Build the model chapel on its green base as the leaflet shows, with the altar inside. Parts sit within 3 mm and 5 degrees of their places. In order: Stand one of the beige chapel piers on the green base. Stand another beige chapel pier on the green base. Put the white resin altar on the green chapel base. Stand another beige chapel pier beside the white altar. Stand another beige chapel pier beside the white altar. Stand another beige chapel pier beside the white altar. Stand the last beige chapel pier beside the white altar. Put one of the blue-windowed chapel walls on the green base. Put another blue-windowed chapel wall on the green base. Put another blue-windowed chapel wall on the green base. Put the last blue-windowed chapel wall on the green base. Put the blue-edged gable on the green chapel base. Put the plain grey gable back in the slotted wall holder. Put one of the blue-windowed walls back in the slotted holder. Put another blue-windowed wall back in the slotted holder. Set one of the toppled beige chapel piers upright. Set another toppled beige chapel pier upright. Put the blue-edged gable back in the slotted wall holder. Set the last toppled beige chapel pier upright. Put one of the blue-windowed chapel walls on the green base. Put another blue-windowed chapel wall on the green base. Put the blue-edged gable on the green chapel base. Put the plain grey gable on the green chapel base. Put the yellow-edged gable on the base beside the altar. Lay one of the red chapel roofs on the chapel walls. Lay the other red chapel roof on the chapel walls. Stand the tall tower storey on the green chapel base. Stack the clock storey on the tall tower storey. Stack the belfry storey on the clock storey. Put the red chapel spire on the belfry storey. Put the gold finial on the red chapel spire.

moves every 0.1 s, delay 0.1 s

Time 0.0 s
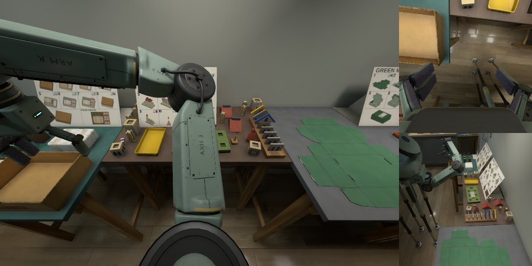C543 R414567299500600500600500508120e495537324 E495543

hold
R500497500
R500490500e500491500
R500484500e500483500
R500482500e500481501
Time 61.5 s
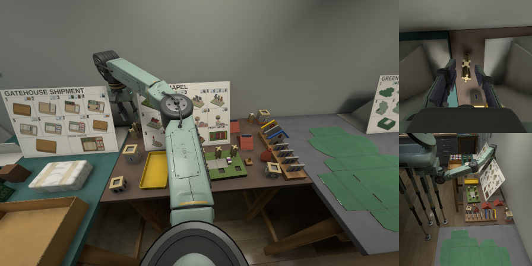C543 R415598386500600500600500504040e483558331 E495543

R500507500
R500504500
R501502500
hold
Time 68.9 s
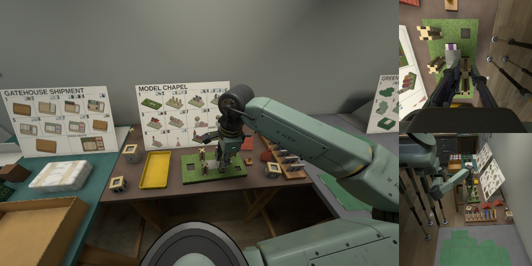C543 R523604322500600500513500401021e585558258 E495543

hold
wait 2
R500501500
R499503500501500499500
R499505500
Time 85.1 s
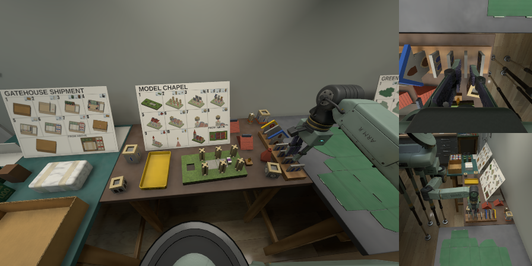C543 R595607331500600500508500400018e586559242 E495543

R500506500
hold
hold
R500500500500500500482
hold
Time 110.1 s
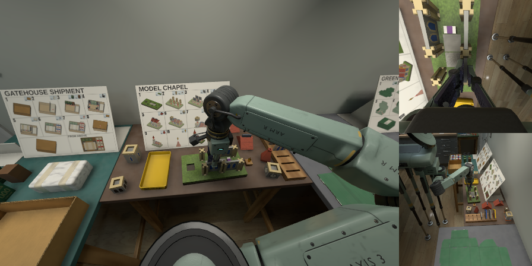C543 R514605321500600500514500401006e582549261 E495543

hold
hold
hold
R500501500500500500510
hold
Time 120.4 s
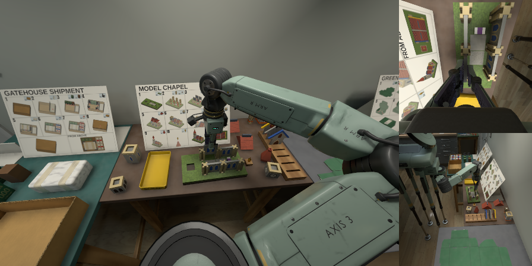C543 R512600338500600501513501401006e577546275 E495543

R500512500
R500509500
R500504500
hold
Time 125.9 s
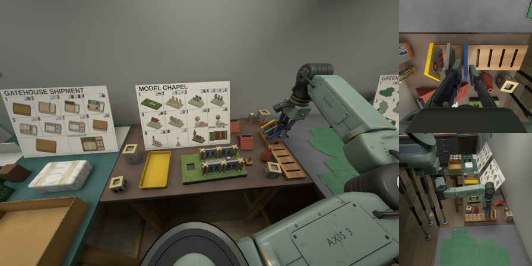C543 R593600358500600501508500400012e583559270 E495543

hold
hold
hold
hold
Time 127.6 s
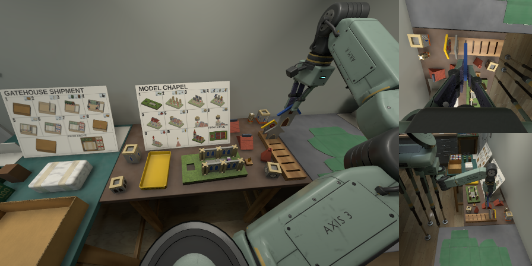C543 R588566357500600500516500401006e575542275 E495543

R464503487499480500500
R462504487499480501500
R463504487499481501500
R463504487500480501500
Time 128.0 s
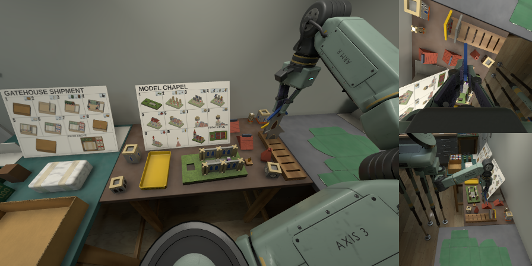C543 R574566352501600500542500409006e577543269 E495543

R464503487500481501500
R463503487500481501500
R463504488499481500500e501500497
R463504488499480500500e499494496
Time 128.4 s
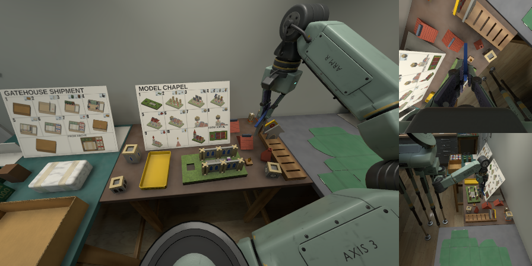C543 R558568346500600501565500424006e579545266 E495543

R462503487500480501500e497490494
R464503487500481501500e498494497
R464503487500481501500e499499502
R463504487499480501500e499502507
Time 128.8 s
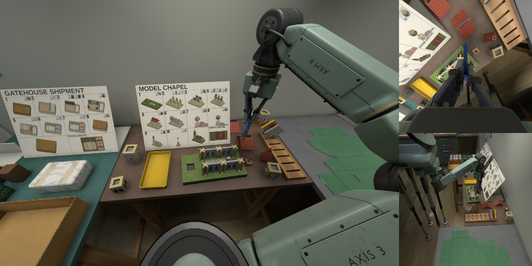C543 R543569341501600501584500445006e578542265 E495543

R463504487499480501500
R464503488500481500500
R463503488500481500500
R463503487500481501500
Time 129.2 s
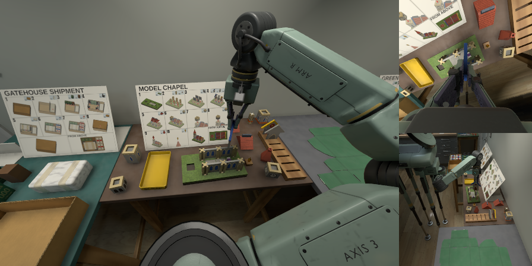C543 R527571336501600500596500471006e577543268 E495543

R463503487499480501500
R466504488499481501500e494500516
R469506490500483500500
R477508492500487500500
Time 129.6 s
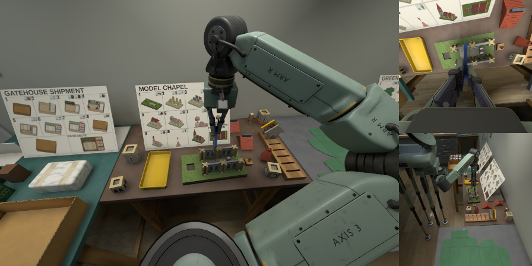C543 R512573331500600500600500499006e576544275 E495543

R485509495500491500500
R491510497499495501500
R495510498
R498508499
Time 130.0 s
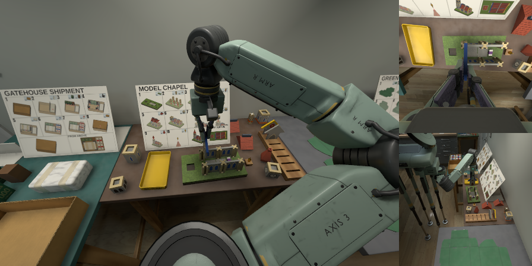C543 R505576328500600500599500513006e574545279 E495543

R499506500
R500504500
R500503500
hold
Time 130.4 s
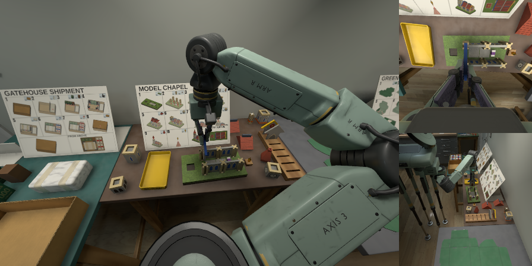C543 R504579328500600500599500513006e575546279 E495543

hold
R500500500
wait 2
R500502499501500500500
R500504498
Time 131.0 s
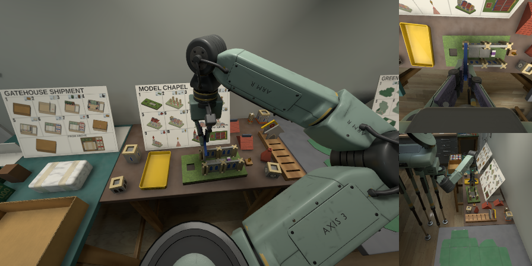C543 R504580328500600500599500513006e575547279 E495543

R500505499
R500504500500500501500
R500505500
R500506499
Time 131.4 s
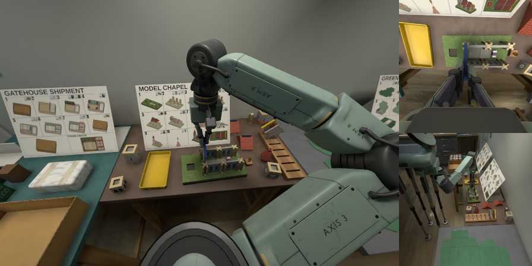C543 R504582328499600501599501513006e576548279 E495543

R500511500
R500516500e503505498
R500519500
R500519500
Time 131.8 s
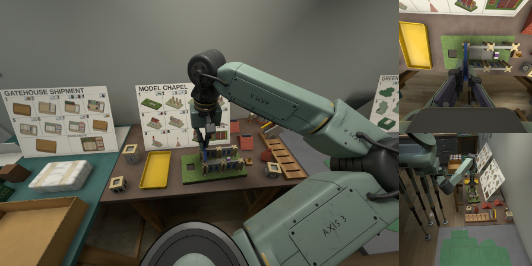C543 R504587328499600500599501513006e577550279 E495543

R500518500
R500517500
R500513500
R501509500
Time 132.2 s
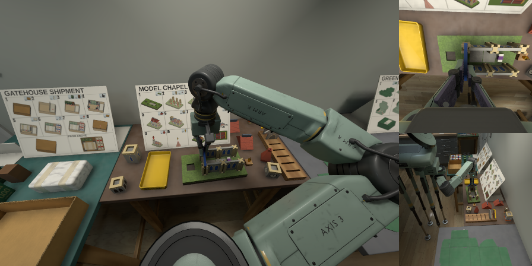C543 R504595328499600500599501513006e578554279 E495543

hold
hold
hold
R499501500500500500510
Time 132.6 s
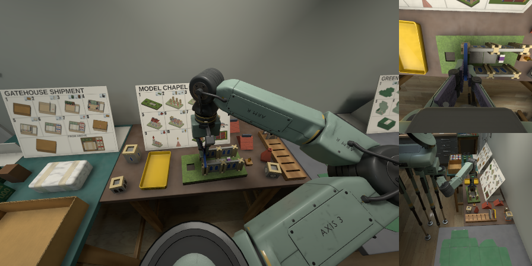C543 R504596328499600501599501513006e579555279 E495543

hold
hold
hold
R500497500
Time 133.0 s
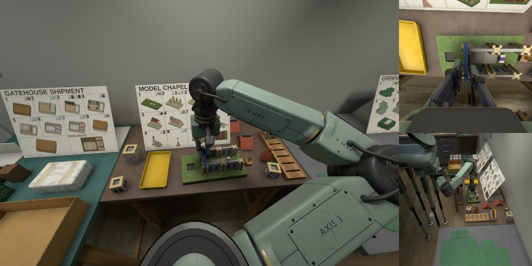C543 R504596328499600500599501513016e578555279 E495543

R501491500
R500481500
R500470500
R506468503500503500500e495482496
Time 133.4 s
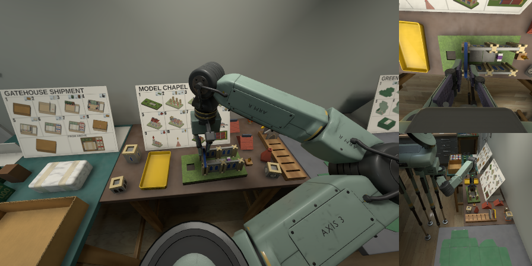C543 R504591328499600501599501513016e578553279 E495543

R518475508500510499500
R529485513500516500500
R536495516500519500500
R539501518499520500500
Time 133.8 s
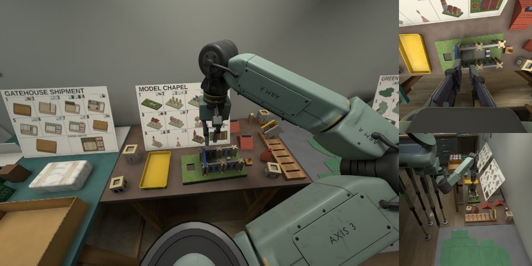C543 R513582331499600501600501498016e578548275 E495543

R538502517500520500500
R538502517500520499500
R538502517500520499500e502497489
R537502518500520499500e501496491
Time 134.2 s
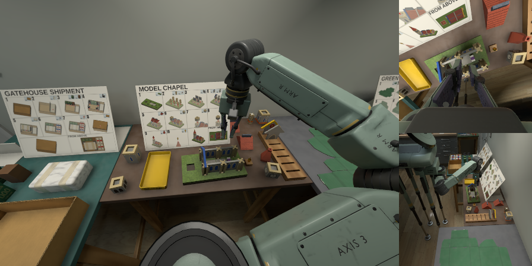C543 R529583338499600500595501469016e580549269 E495543

R538502518501520500500e501498493
R537502517501520500500e501499495
R538502517500520499500
R538502518500521499500
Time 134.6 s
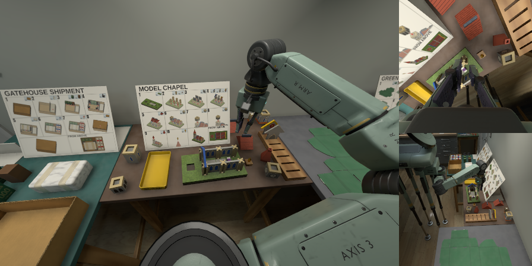C543 R544583346499600500582501443016e580548266 E495543

R537502517500520499500
R537502517500520499500
R538502518500520499500
R537502518501520499500
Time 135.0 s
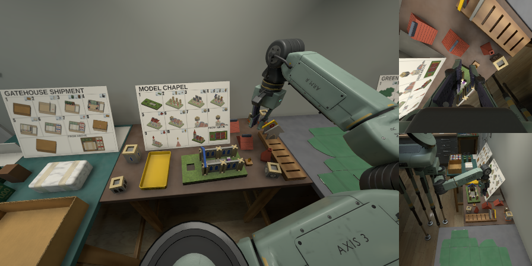C543 R560584353499600500562500422016e580548268 E495543

R538502518501520499500
R538502517500520499500
R538502518500521500500
R538503517500520499500
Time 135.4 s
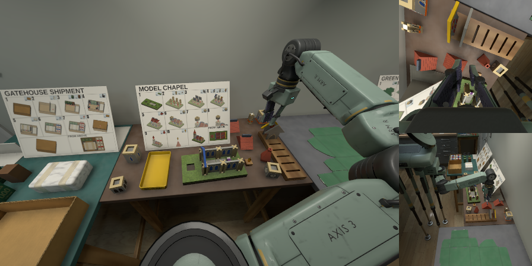C543 R576585360500600499537500407016e579548272 E495543

R535504517501519499500
R529505514501516499500
R520507510501512499500
R511507506500507499500
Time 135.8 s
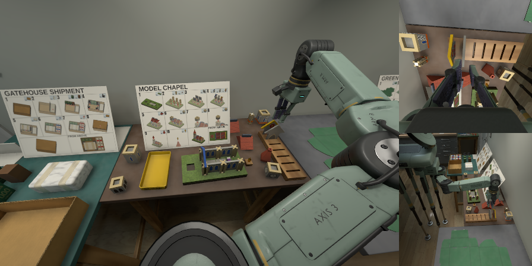C543 R589586365499600500515500401016e576549279 E495543

R505508503
R502507502
R501505501
R500503501
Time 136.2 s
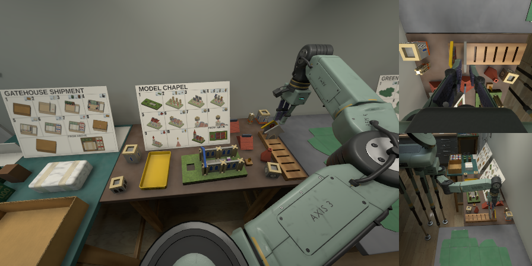C543 R592590367500600500508500400016e576551281 E495543

R500502500
hold
hold
hold
R500504500
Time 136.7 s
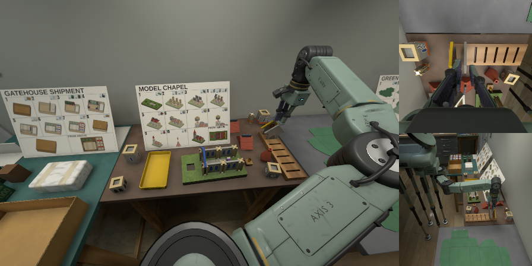C543 R592590367500600500508500400016e576551281 E495543

R500509500
R501516500500501500500
R500521500
R500520500
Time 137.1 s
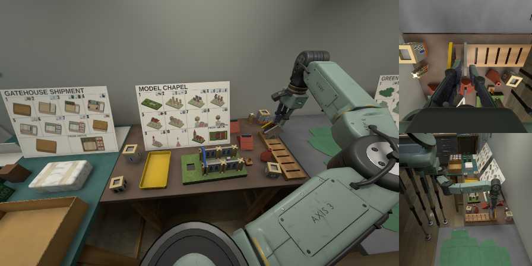C543 R592595367500600500508500400016e577553280 E495543

R500515500
R500508500
R500504500
hold
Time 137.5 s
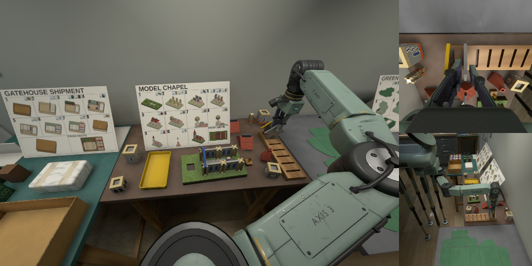C543 R592600367500600500508500400016e578556279 E495543

R500500500500500500484
hold
R500500500
hold
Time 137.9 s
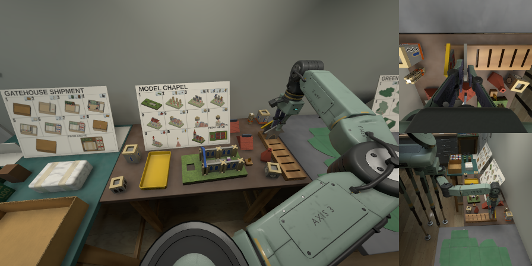C543 R592601367500600500508500400007e578556279 E495543

hold
hold
hold
hold
R500496500
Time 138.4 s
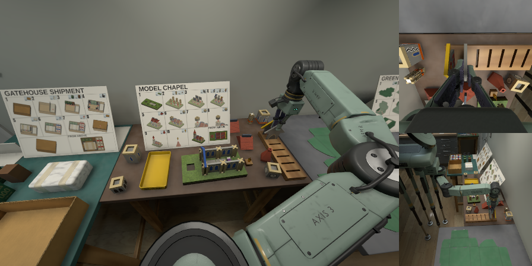C543 R592601367500600500508500400006e578556279 E495543

R500490500
R500485500
R500482500
R500475500
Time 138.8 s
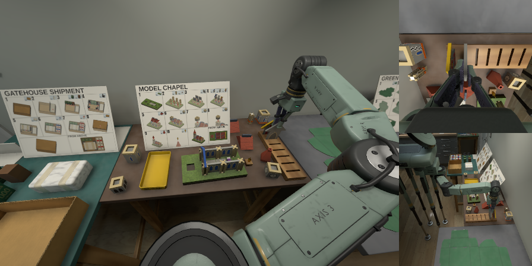C543 R592596367500600500508500400006e578554280 E495543

R500466500
R500455500
R499449500
R495449498500498500500
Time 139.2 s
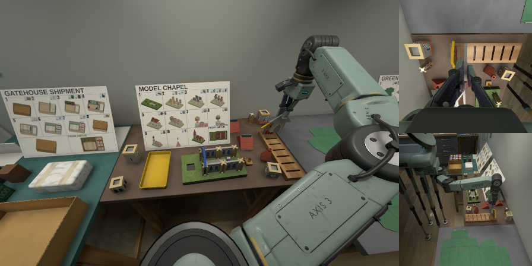C543 R592581367500600500508500400006e574548282 E495543

R489456494500495500500
R483474491500489500500
R478489488500483500500
R474500486500481500500
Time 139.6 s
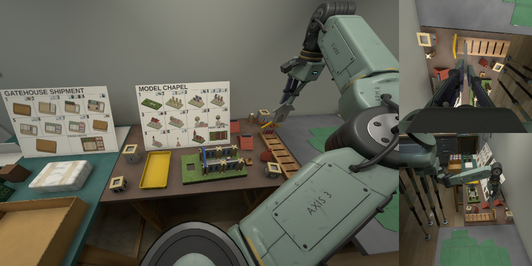C543 R587566365500600500518500402006e570540284 E495543

R471503484500480500500
R470504484499480501500
R471504485499481501500
R471504485499481501500
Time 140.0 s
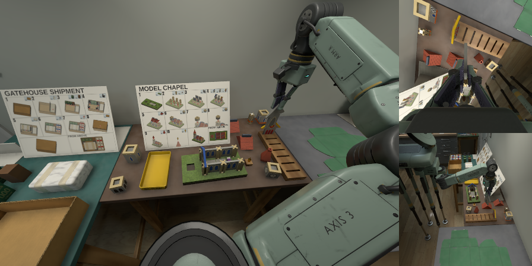C543 R575567358501600500545500411006e574540275 E495543

R470503484500480501500
R471503484500481501500
R471504485500481501500
R471504485499480500500
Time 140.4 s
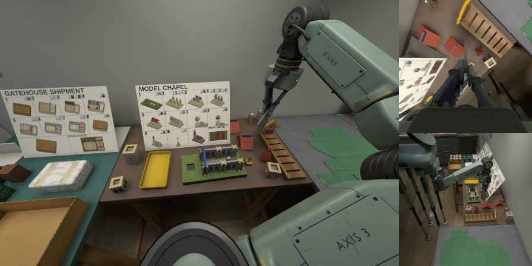C543 R563568352501600501568500427006e576541269 E495543

R471504485499480500500
R471503485499481501500
R471503484500481501500
R471503484500481501500
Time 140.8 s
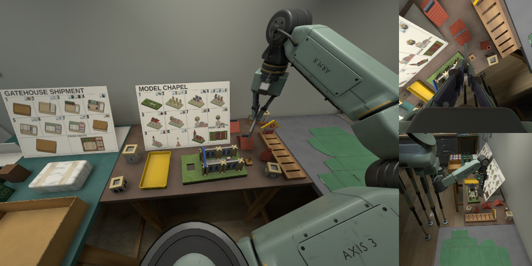C543 R552570346501600500584500446006e578543267 E495543

R471504485499481501500e501500497
R470504485499480500500
R471503485500480500500
R471503485500481501500
